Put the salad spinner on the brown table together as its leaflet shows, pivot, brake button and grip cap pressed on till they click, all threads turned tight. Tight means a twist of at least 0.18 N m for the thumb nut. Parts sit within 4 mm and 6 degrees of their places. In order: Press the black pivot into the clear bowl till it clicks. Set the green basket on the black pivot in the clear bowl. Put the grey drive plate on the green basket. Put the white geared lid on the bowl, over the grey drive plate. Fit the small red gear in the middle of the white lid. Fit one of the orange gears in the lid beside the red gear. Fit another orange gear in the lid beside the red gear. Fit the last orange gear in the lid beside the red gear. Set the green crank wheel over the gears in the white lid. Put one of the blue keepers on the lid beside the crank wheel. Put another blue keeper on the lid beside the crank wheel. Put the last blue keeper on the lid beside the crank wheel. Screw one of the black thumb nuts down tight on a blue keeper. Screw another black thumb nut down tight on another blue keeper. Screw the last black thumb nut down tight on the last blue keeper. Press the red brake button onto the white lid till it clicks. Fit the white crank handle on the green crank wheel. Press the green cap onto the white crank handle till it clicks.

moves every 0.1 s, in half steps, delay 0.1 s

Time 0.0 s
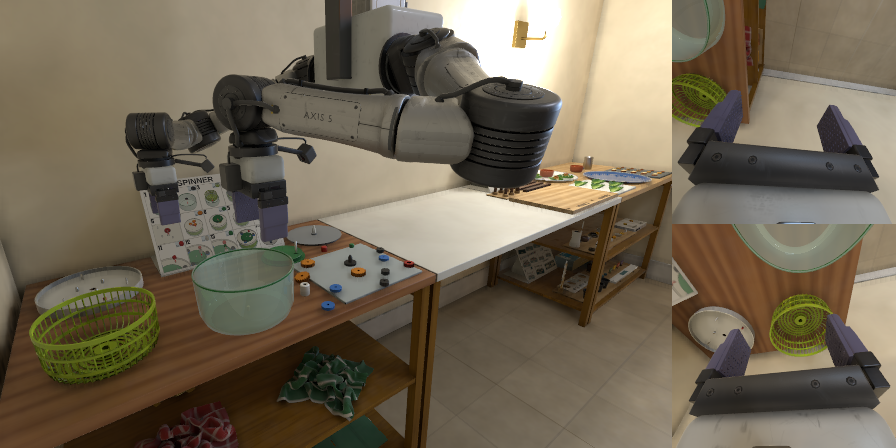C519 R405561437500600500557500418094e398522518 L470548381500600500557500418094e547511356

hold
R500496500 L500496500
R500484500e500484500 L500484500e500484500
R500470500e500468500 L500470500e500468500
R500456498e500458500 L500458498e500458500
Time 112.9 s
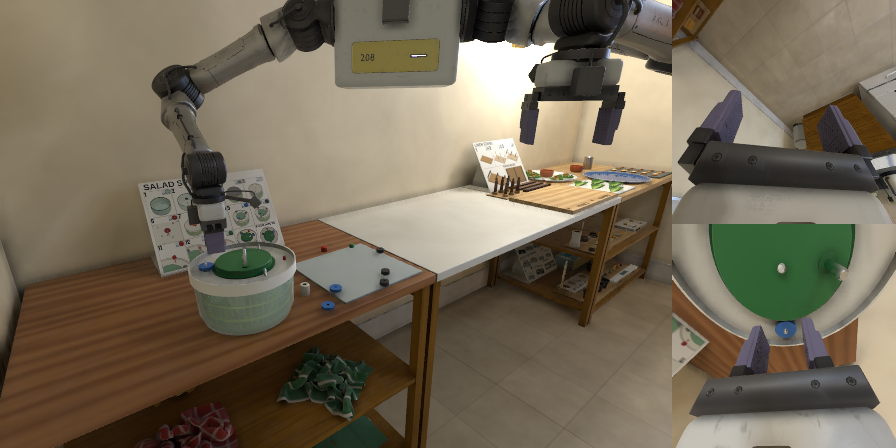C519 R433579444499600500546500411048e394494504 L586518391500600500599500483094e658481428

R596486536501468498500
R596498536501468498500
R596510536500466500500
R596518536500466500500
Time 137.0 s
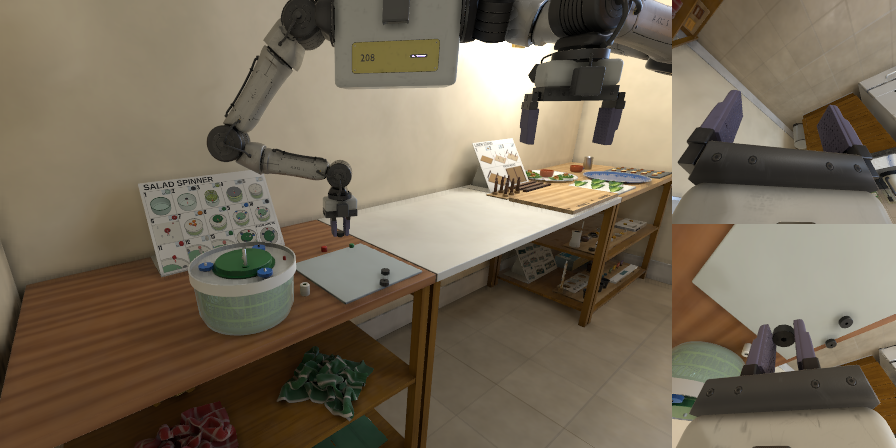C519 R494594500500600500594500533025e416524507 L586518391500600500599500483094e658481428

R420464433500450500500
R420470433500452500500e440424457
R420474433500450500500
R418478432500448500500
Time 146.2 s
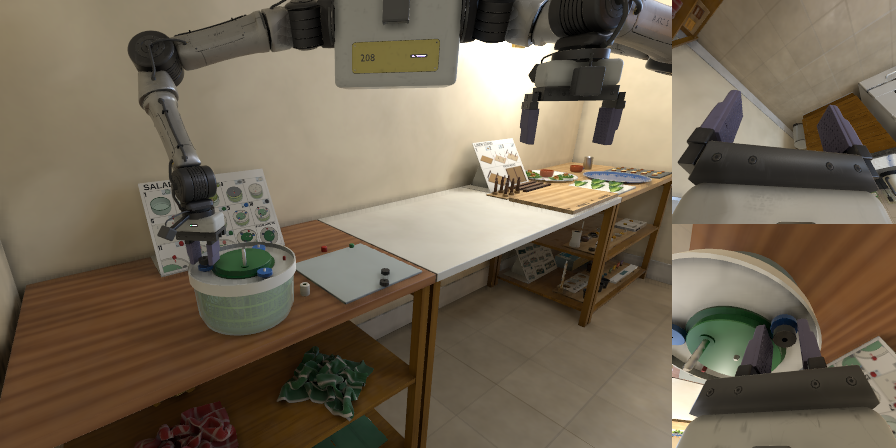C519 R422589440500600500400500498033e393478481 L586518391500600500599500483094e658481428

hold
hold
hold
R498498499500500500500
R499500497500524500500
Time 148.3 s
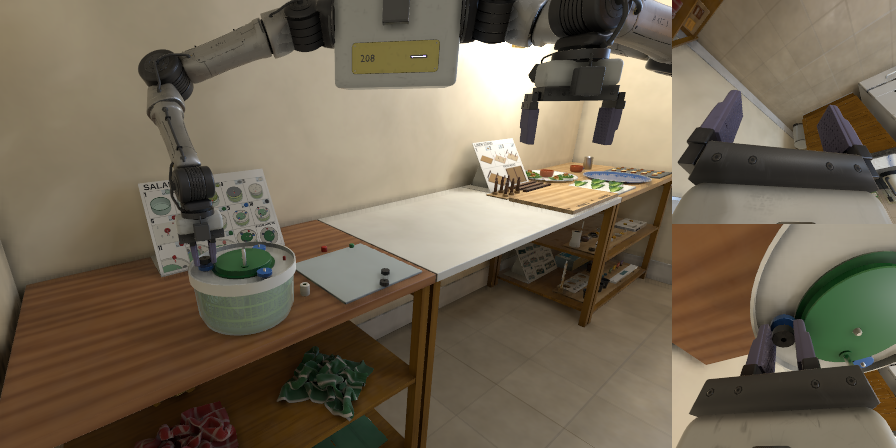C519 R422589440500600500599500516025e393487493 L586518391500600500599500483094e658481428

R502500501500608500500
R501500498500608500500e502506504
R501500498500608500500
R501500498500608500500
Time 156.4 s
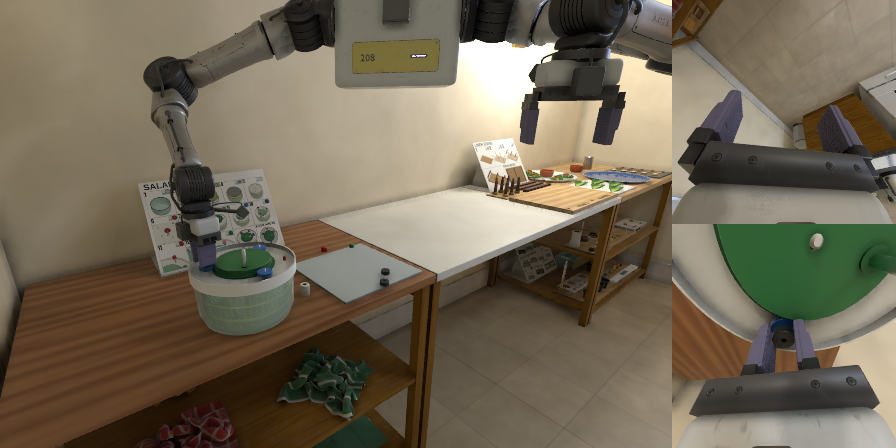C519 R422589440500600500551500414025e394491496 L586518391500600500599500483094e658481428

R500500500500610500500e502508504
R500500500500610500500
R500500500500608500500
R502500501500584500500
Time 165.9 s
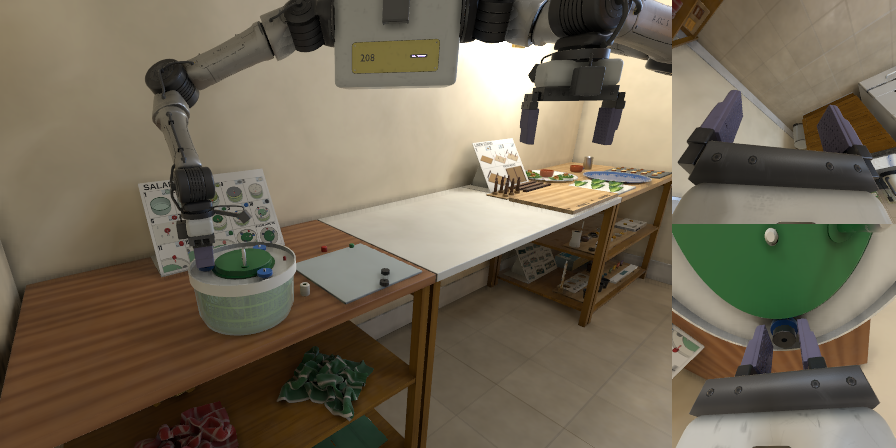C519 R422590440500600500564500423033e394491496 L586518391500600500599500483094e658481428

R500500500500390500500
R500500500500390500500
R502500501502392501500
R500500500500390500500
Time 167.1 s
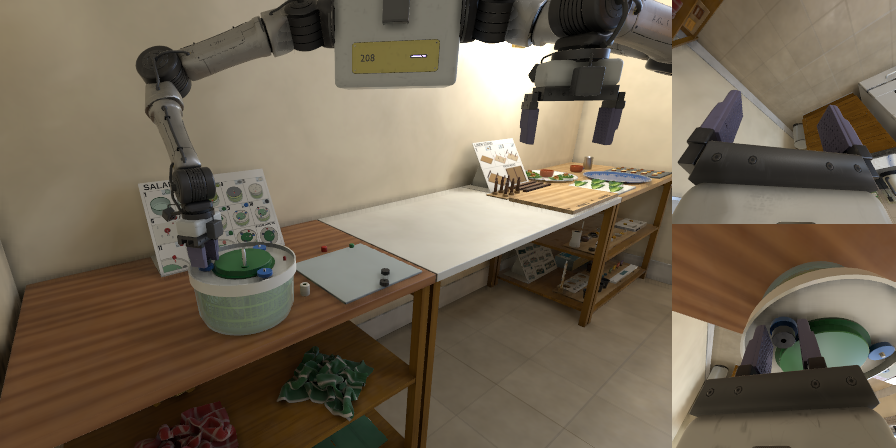C519 R422590440500600500509500600033e393484488 L586518391500600500599500483094e658481428

R501500503502390501500
R500500500500390500500
R498500499500390500500
R497500501500390500500e501486481
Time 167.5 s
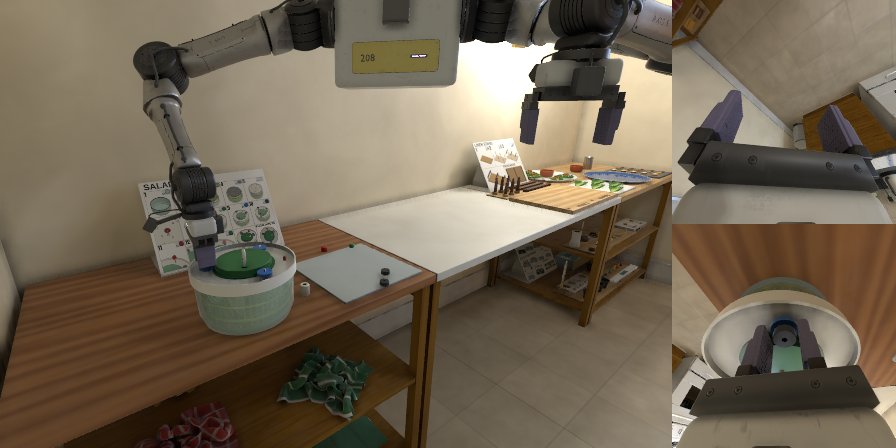C519 R422590440500600500426500567033e393482486 L586518391500600500599500483094e658481428

R500500500500390500500
R501498498500390500500
R502500501500390500500
R500500500500392500500
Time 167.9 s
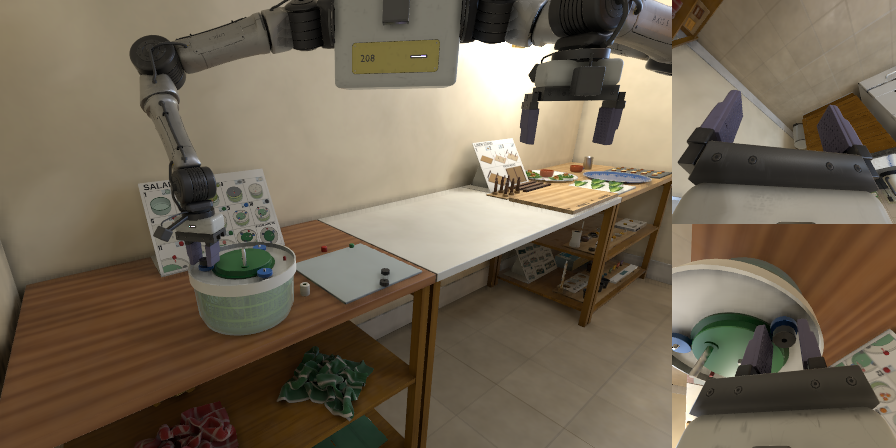C519 R422590440500600500400500501033e393480482 L586518391500600500599500483094e658481428

R500500500500390500500e504486481
R500500500500414500500
R500500500500458500500
hold
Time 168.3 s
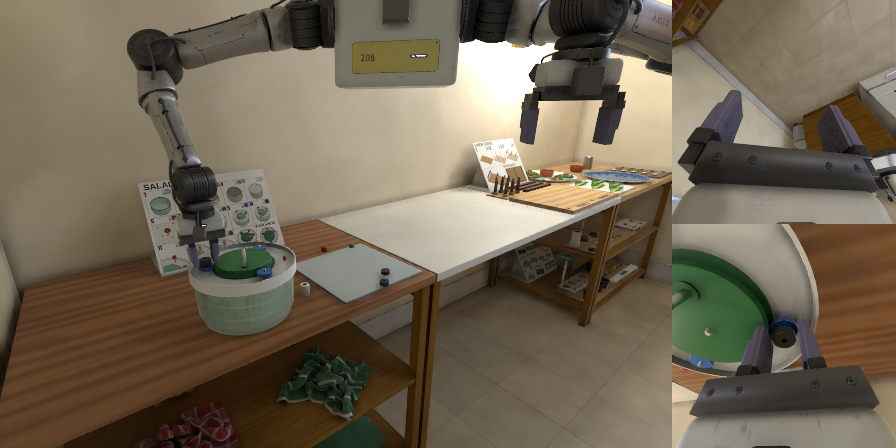C519 R422590440500600500417500445033e394477479 L586518391500600500599500483094e658481428

hold
R500500500500502500467
hold
hold
hold
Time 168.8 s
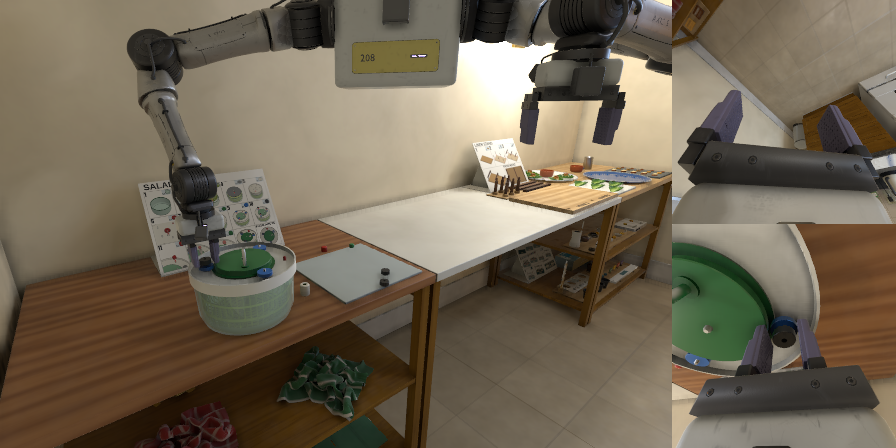C519 R422590440500600500416500445026e394477479 L586518391500600500599500483094e658481428

hold
hold
R500500500500524500500
R500500500500568500500
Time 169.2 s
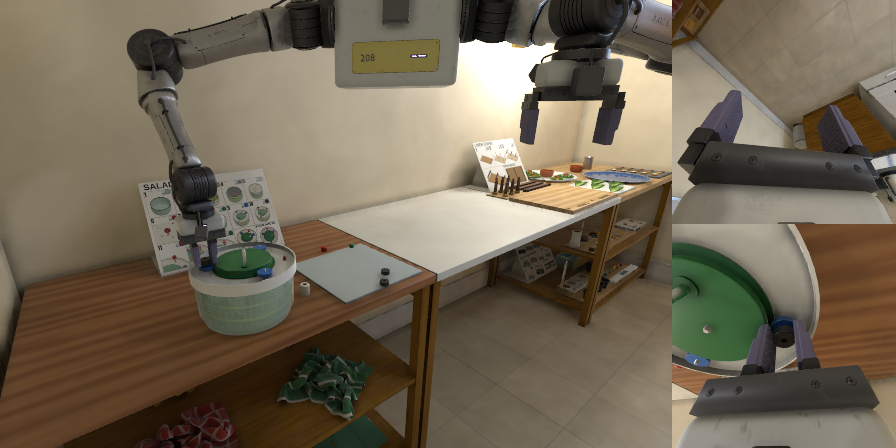C519 R422590440500600500410500457025e394478480 L586518391500600500599500483094e658481428

R500500500500600500500
R500500500500608500500e498510513
R500500500500610500500
R500500500500610500500
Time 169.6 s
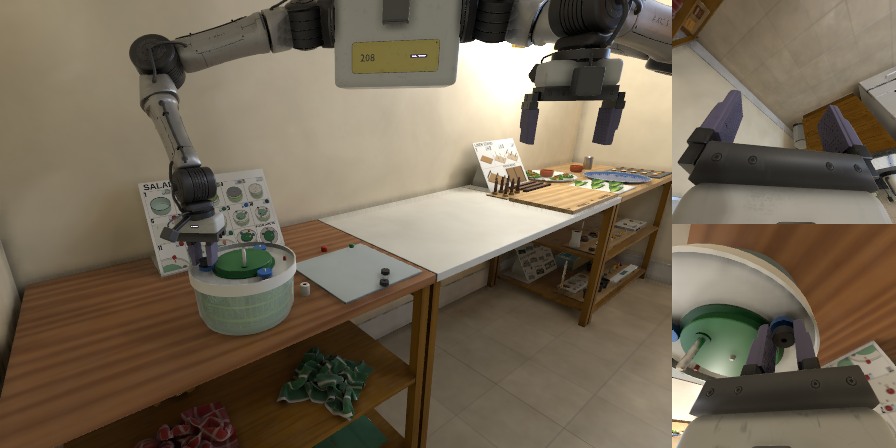C519 R422590440500600500404500526025e393480483 L586518391500600500599500483094e658481428

R500500500500610500500
R500500500500610500500
R500500500500610500500
R500500500500610500500e499508512
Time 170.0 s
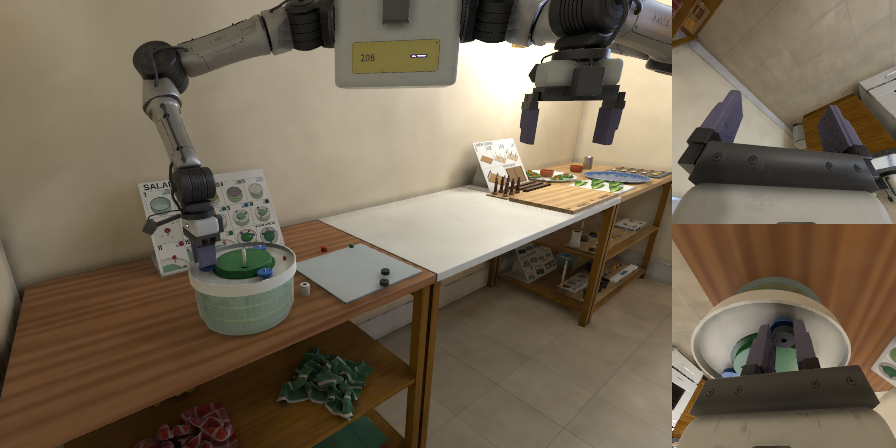C519 R422590440500600500463500593025e393483487 L586518391500600500599500483094e658481428

R500500500500610500500
R500500500500610500500
R500500500500610500500
R500500500500610500500e501508506
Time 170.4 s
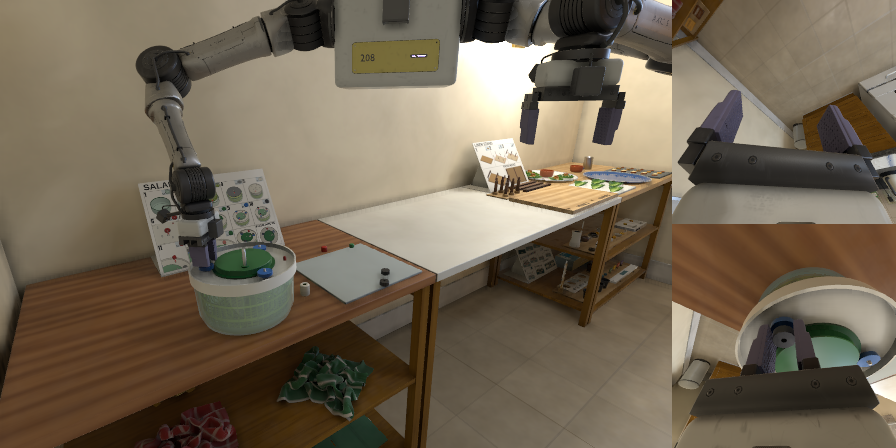C519 R422590440500600500534500594025e393485490 L586518391500600500599500483094e658481428

R500500500500610500500
R500500500499610502500
R500500500500610500500
R500500500500610500500
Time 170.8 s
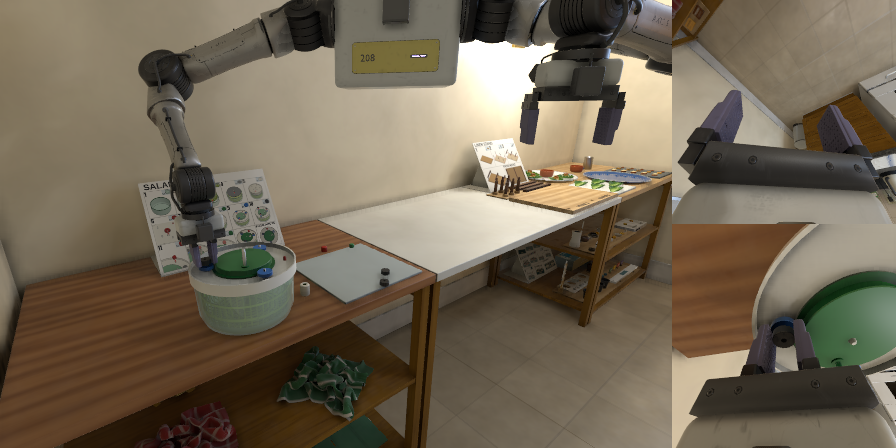C519 R422590440500600500596500529025e393487492 L586518391500600500599500483094e658481428

R501500498500610500500
R501500498500610500500e502508504
R500500500500610500500
R500500500500610500500
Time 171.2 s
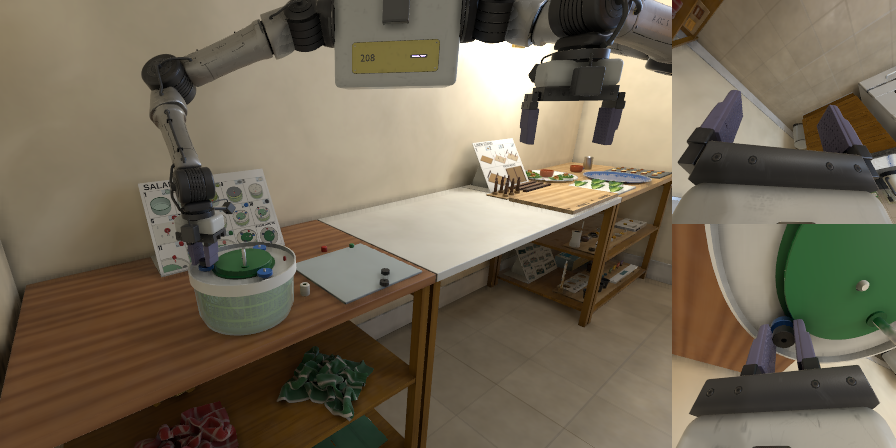C519 R422590440500600500586500450025e394489494 L586518391500600500599500483094e658481428

R500500500500598500500
R500500500500576500500
R500500500500562500500
R500500500500558500500
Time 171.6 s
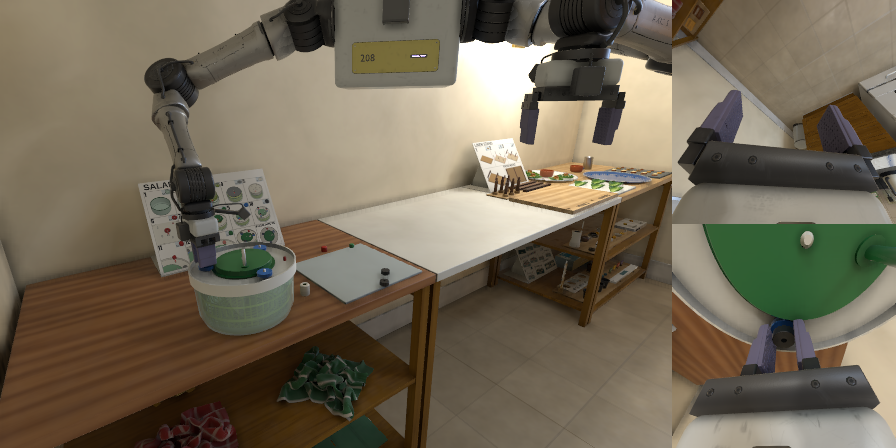C519 R422590440500600500552500414025e394491496 L586518391500600500599500483094e658481428

R501500498500558500500e501502498
R502500497500558500500
R502500497500546500500
hold
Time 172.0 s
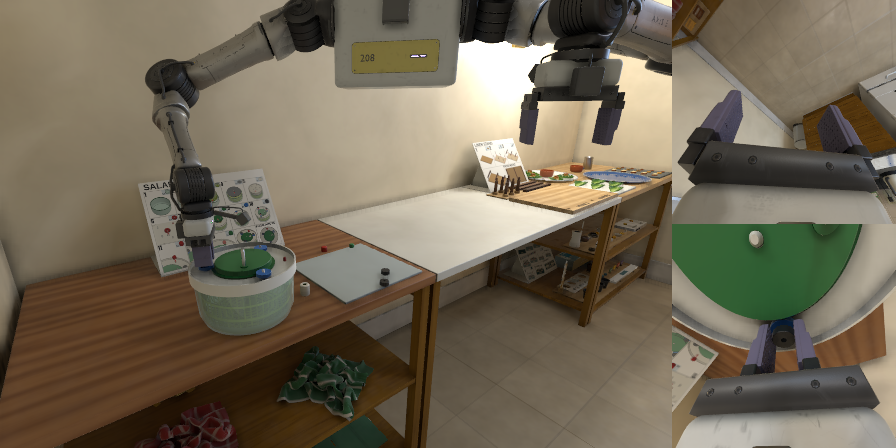C519 R422590441500600501514501401026e394491497 L586519391500600500599500483094e658481428

hold
R503500495500502500500
hold
hold
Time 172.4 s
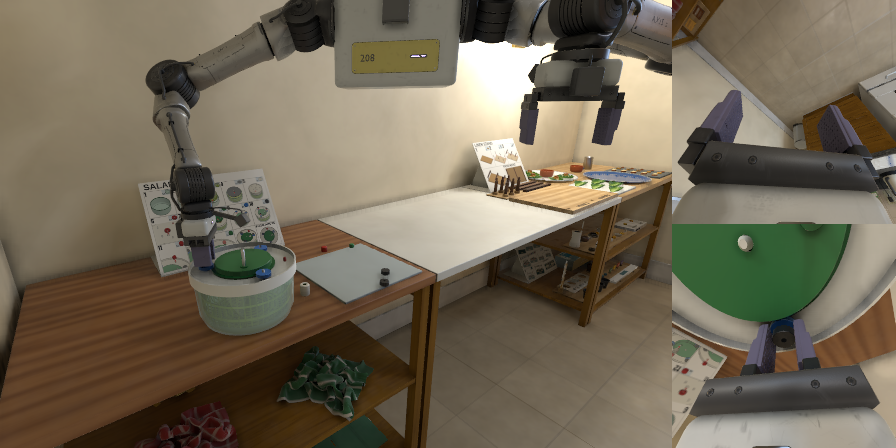C519 R422590440500600501513501401026e394492497 L586518391500600500599500483094e658481428

hold
hold
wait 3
R502500497498502499510
R502500497498502499508
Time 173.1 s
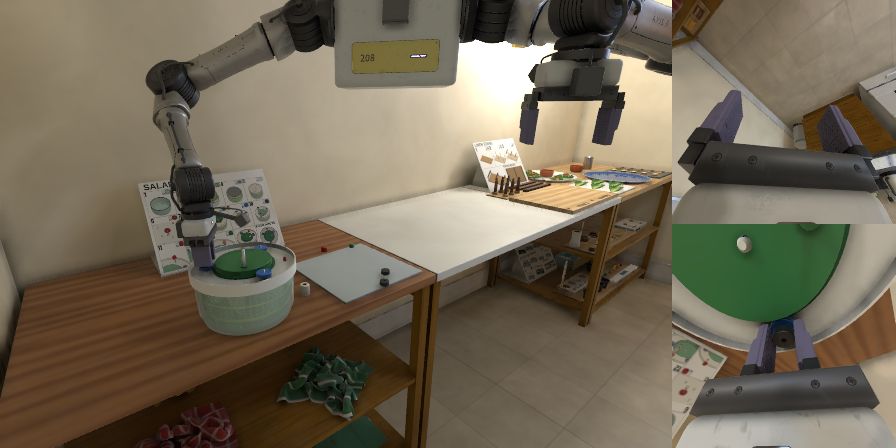C519 R422590440500600500513500401026e394492497 L586518391500600500599500483094e658481428

R502500497500500500500
hold
hold
hold
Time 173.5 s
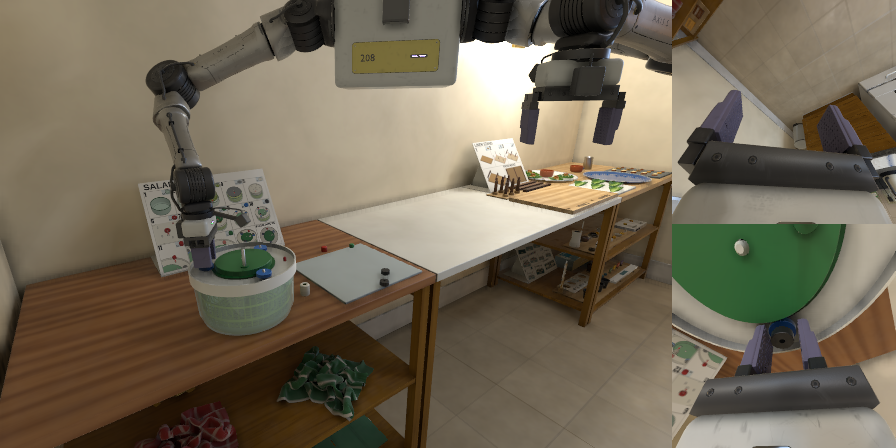C519 R422590440500600500513500401034e394492496 L586518391500600500599500483094e658481428

hold
hold
R500478500
R500458500
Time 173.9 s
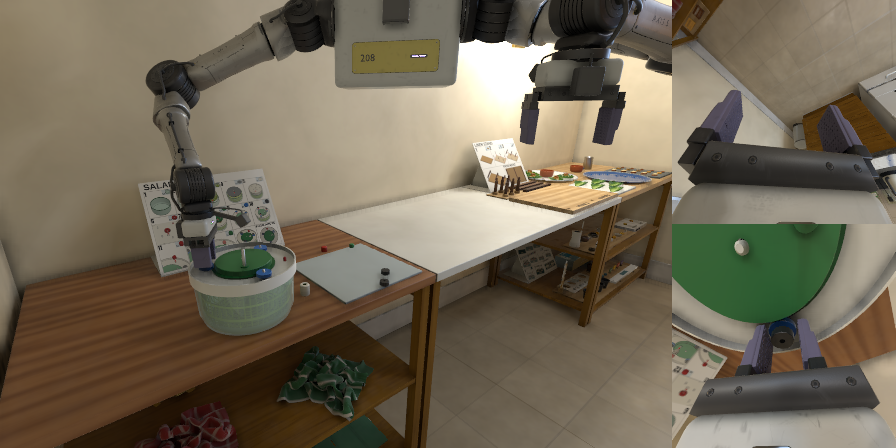C519 R422587440500600500513500401034e394491497 L587518391500600500599500483094e658481428

R498456499
R500470500
R502486501
R499496502
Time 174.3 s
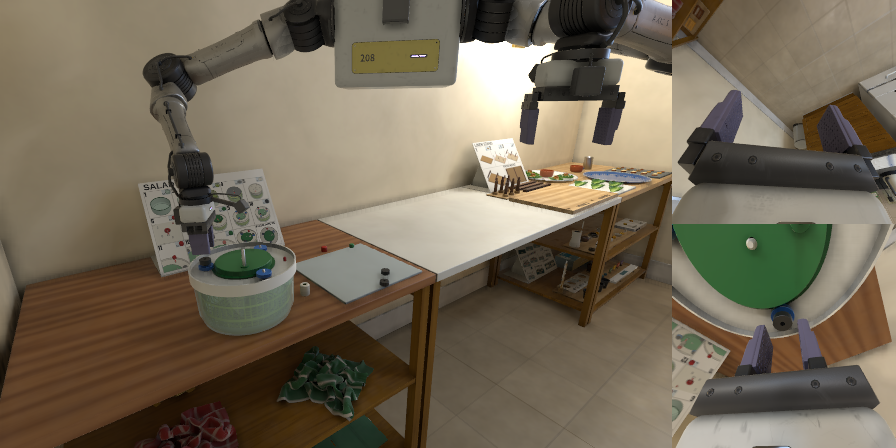C519 R422581440500600500513500401034e392487499 L586518391500600500599500483094e658481428

hold
R500500500
hold
R499500497
R495500497 B498501500
R493500496 B497503500
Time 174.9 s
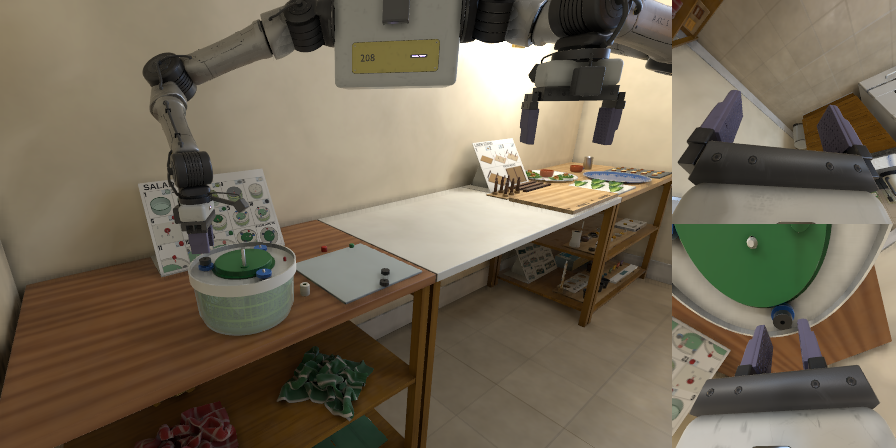C519 R422581440500600500513500401034e392487499 L587518391500600500599500483094e658481429

R492500497 B496504500
R492500490 B495504500
R484500492 B495506500
R483500489 B494507500
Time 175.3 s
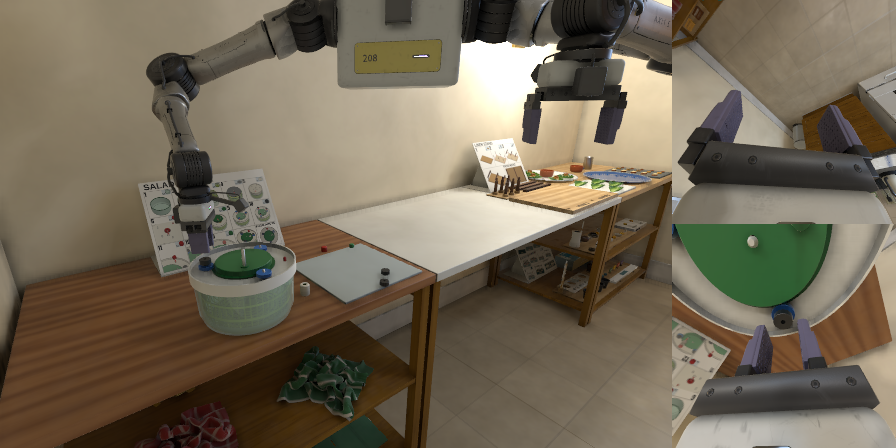C519 R422581440500600501513501401034e395487500 L589519392500600500599500483094e661481430

R486500485 B492507500
R479500488 B491508500
R480500484 B491509500
R481500482 B490510500
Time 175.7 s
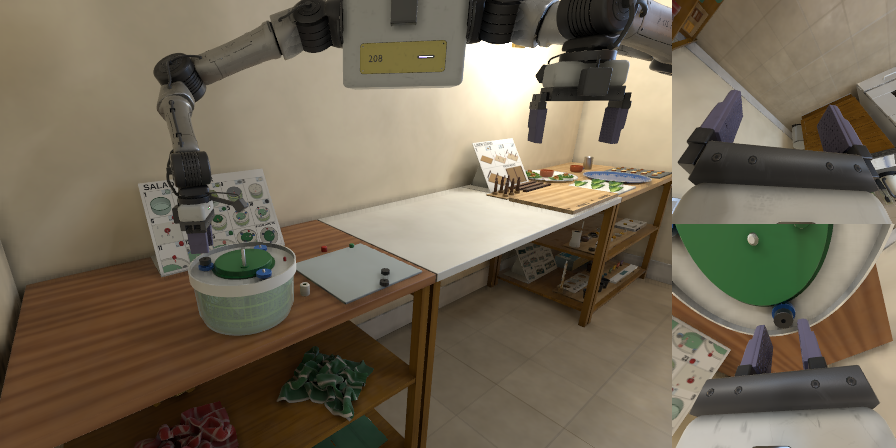C519 R422581440500600500513500401034e399487502 L593518395500600500599500483094e665481433

R476500481 B490510500
R475500483 B489510500
R475500480 B489511500
R474500482 B489512500
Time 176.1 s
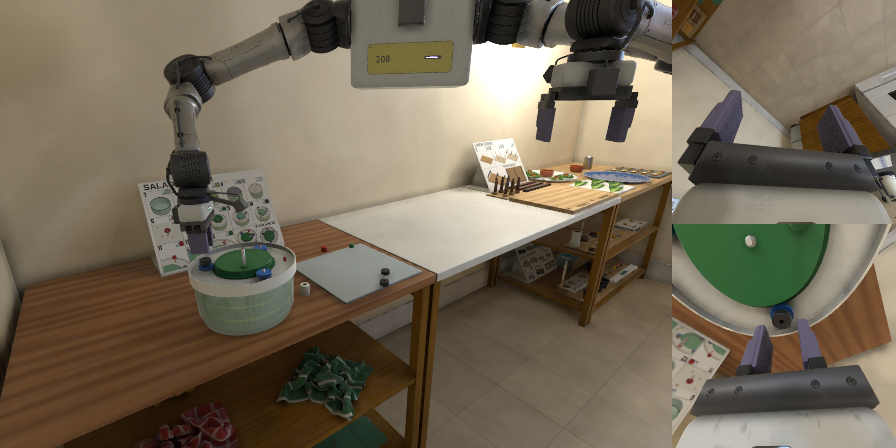C519 R421581440500600501513501401034e405488504 L598518399500600500599500483094e670481437

R475500480 B488511500
R470500480 B487511500
R471500483 B488512500
R476500479 B489512500
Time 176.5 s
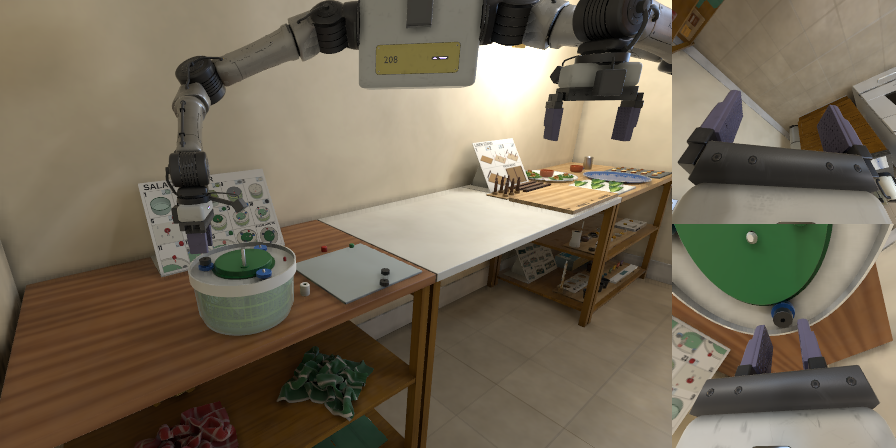C519 R421581440500600501513501401034e411488506 L604519404500600500599500483094e676481441

R476500479 B488512500
R471500483 B488511500
R475500483 B489511500
R476498481 B490510500
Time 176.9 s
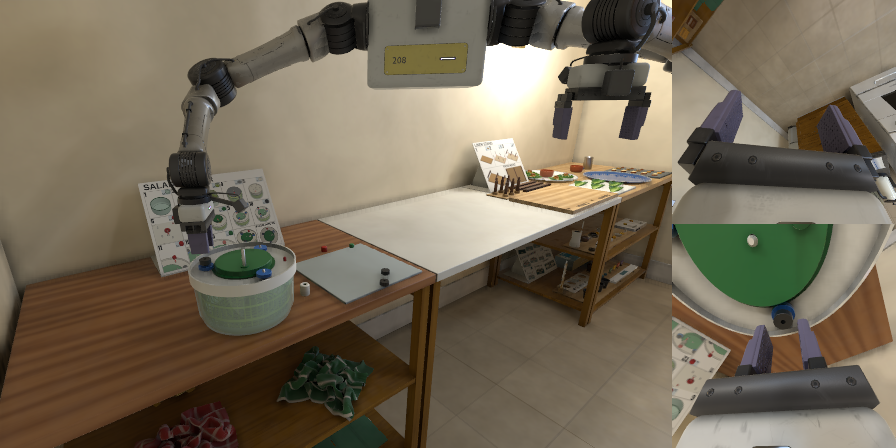C519 R422581440500600500513500401034e418490507 L610518408500600500599500483094e682481445

R479498481 B490510500
R477500487 B491509500
R481500485 B491508500
R480500487e503498485 B492508500
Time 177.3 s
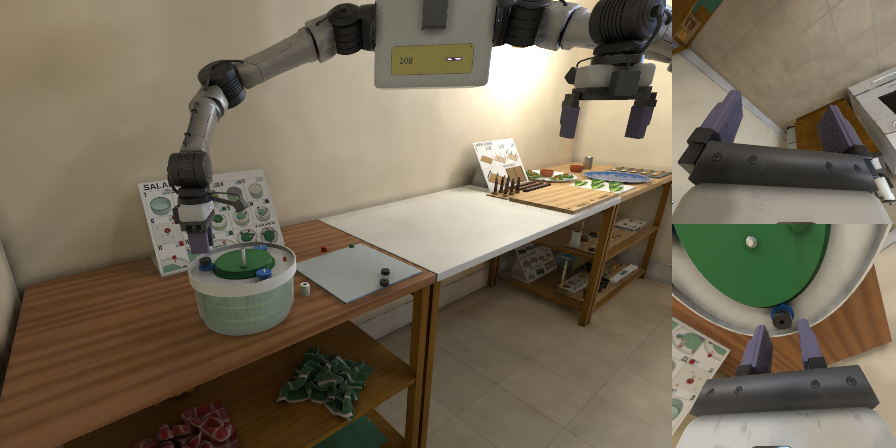C519 R422581440500600500513500401034e424491508 L614518411500600500599500483094e686481449

R483500489 B493507500
R487500487 B494506500
R487500494 B495505500
R490500493 B496504500
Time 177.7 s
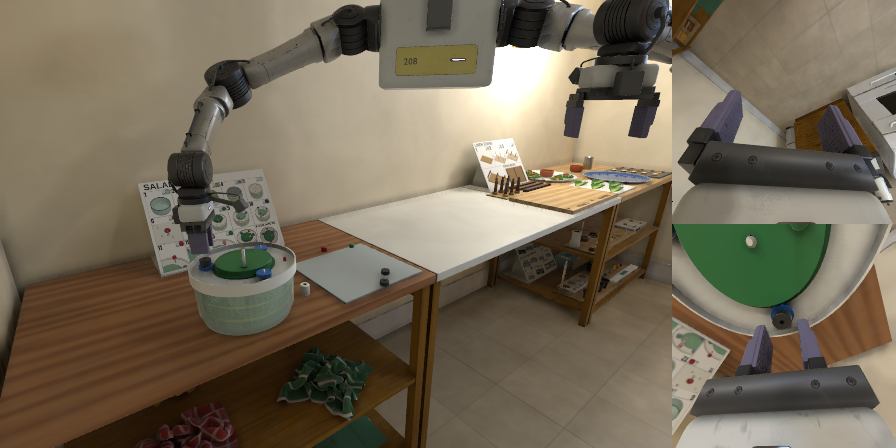C519 R422581440500600500513500401034e427491508 L618518413500600500599500483094e689481451

R493500496 B497503501
R496498495 B498502500
hold
hold
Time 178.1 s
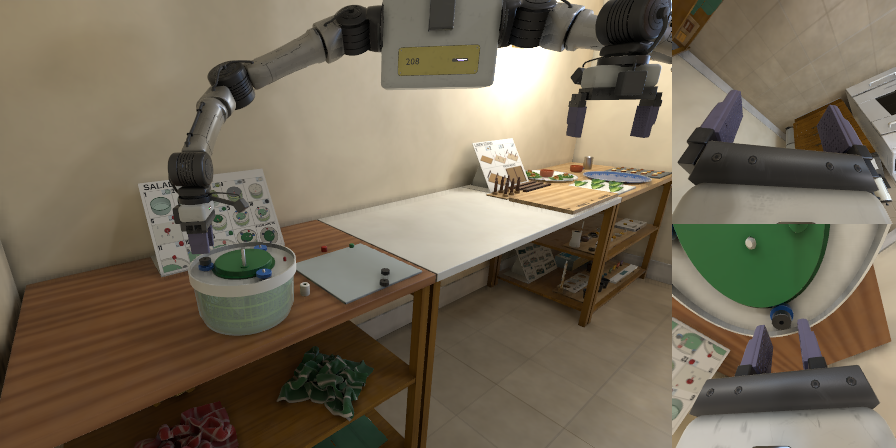C519 R422581440500600500513500401034e429491508 L619518414500600500599500483094e691481452

hold
hold
R503476502
R513454506500496500507
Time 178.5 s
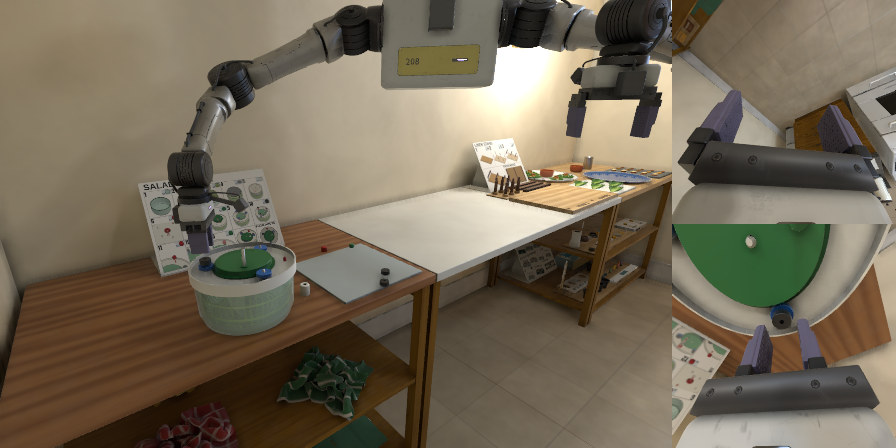C519 R422579440500600500513500401034e428490509 L619518414500600500599500483094e690481452

R541462521500480500500
R577490536500464500500
R595516545500456500500
R597528546501454498500
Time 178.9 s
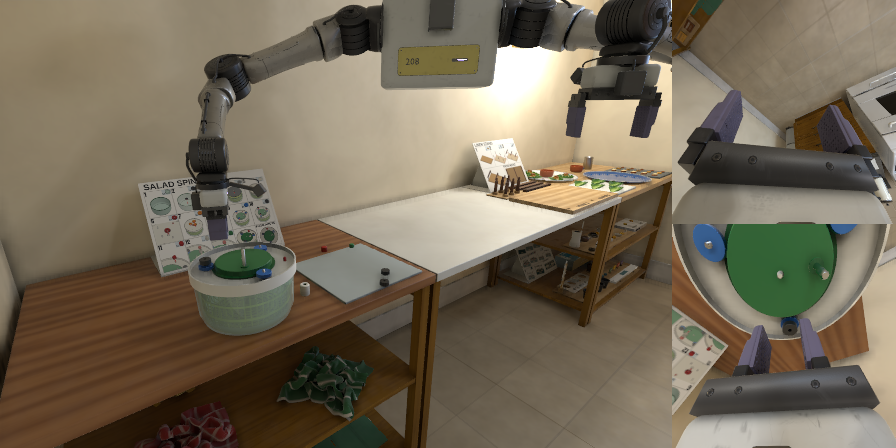C519 R436576446499600500535500406041e425486515 L619518414500600500599500483094e690481452

R597530546501456498500
R599532546500456500500
R598532545500456500500e508516496
R598532545501454498500
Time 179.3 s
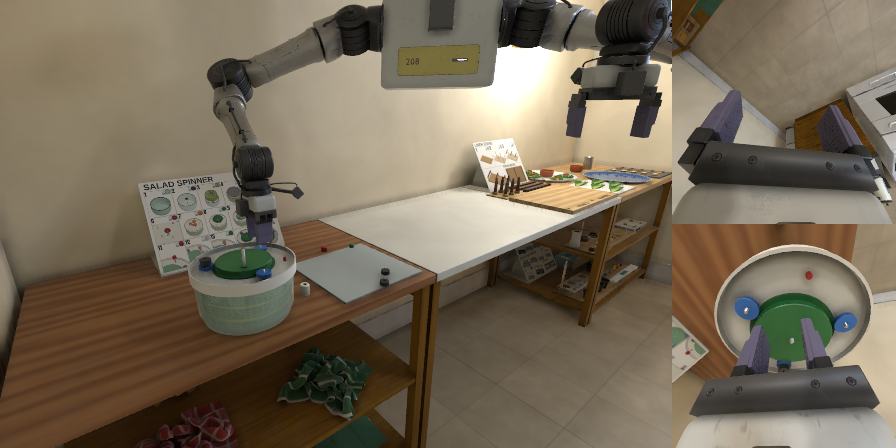C519 R460583458500600500567500426041e426490516 L619518414500600500599500483094e690481452

R595530545501456498500
R598530547500456500500
R598530547500456500500
R598530545500456500500
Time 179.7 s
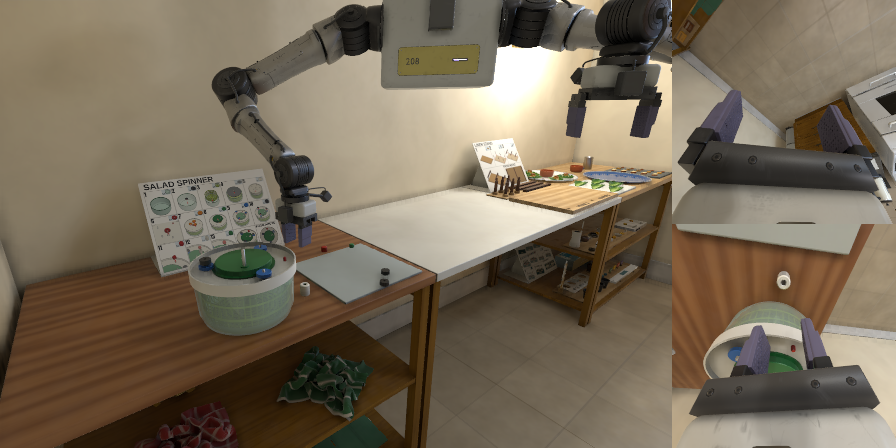C519 R478589466500600500586500449041e430497514 L619518414500600500599500483094e690481452

R597532546500456500500
R597532546501456498500e534544475
R598532545501454498500e539546471
R596530544500454500500e545550473
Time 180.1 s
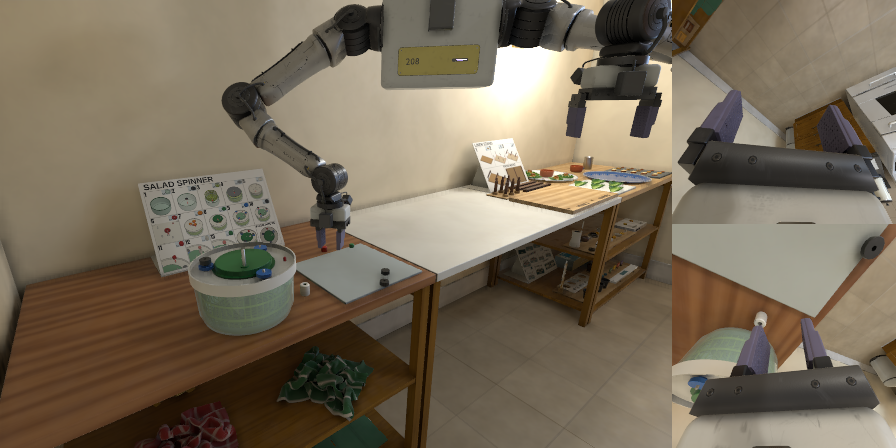C519 R502597477500600500599500485041e438507509 L619518414500600500599500483094e690482452

R597530546500456500500e551552474
R597530546500456500500
R598532545500456500500
R593534544500456500500
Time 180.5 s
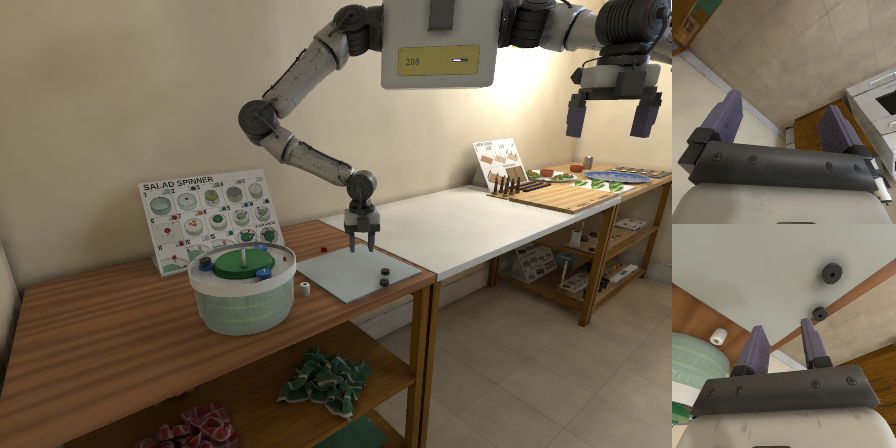C519 R523604487500600500598500518041e450519503 L619518414500600500599500483094e690482452

R576540537500464500500
R554544527500474500500e553534486
R530538516501486498500
R512528503
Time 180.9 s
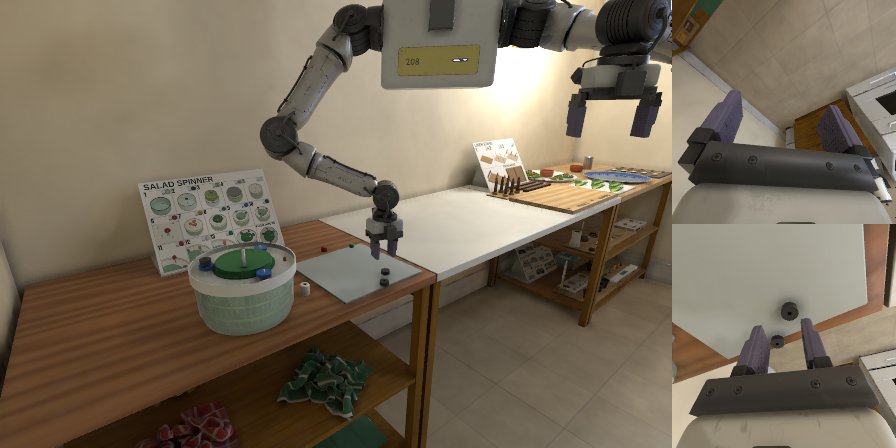C519 R534612492500600500594500535041e462527501 L619518414500600500599500483094e690481452

R500516500
hold
hold
hold
hold
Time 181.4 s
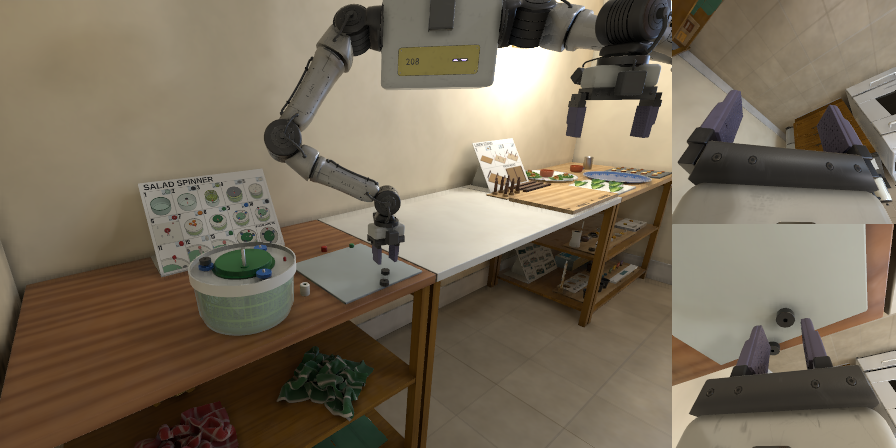C519 R533614492500600500594500534041e462527501 L619518414500600500599500483094e690482452

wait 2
R502516501499498502500
R504530501499496502500
R506536502500496500500
R502534501
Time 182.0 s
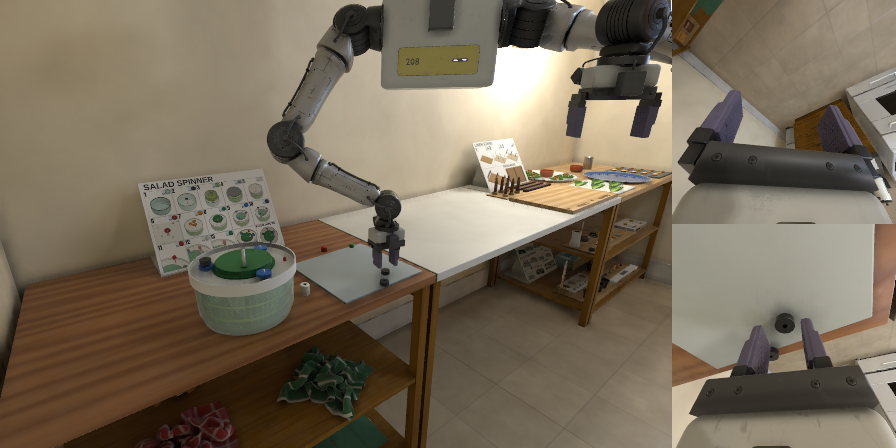C519 R534619492500600500593500536041e465529501 L619518414500600500599500483094e690481452

R499526502
R500516500
R501508498
hold
